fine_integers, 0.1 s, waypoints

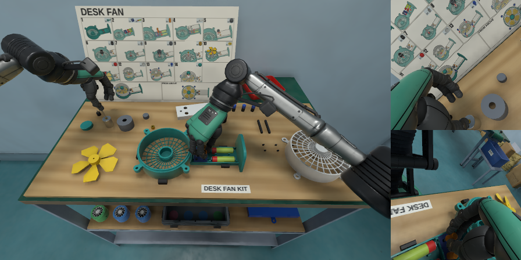R 428 -26 63, 0 -1 -100, -63 77 -1, 3, tips 15 38 124, 24 56 125, 6 56 125, -10 43 56, -22 42 51. L 574 284 119, 0 -1 -100, -99 14 0, 34, tips 15 -22 125, 24 -71 126, 6 -71 125, -10 -40 66, -22 -39 60. Base. Head 0 40. Camera 150 1 469, 66 0 -75, 0 -100 0
42823,-2602,6288,10564,-29538,111,317,1485,3792,12439,2427,5634,12511,647,5584,12519,-1038,4318,5589,-2182,4172,5114,57450,28377,11944,20513,-23738,59,3361,1499,-2218,12465,2389,-7061,12564,627,-7096,12519,-1001,-4007,6573,-2157,-3892,5951,0,0,0,28,6984

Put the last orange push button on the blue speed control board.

42824,-2626,5758,10533,-29561,88,0,1439,4645,12156,2283,5410,12432,588,5034,12342,-1074,4267,5638,-2135,4171,5116,57424,28364,11947,20549,-23686,28,3435,1499,-2228,12465,2387,-7067,12562,625,-7103,12516,-1002,-4010,6578,-2136,-3893,5961,57,-11,5,38,6939
